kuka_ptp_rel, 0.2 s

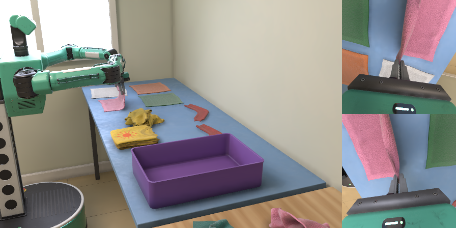R joints 94 7 -92 85 86 -87 -12, 599 78 104, 13 0 -99, 99 -1 13, 4. L joints 91 53 -88 105 85 -88 -38, 601 281 102, 12 0 -99, -99 0 -12, 4. Torso joints 533. Base. Camera 187 -2063 740, 30 89 -34, 94 -33 -2

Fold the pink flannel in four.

R: PTP_REL {A1 0.53, A2 1.00, A3 -0.79, A4 5.44, A5 -3.37, A6 0.97, A7 4.83}
R: GRIP(0.0)
L: PTP_REL {A1 -0.31, A2 2.66, A3 0.10, A4 5.39, A5 -3.27, A6 2.14, A7 2.91}
L: GRIP(0.0)
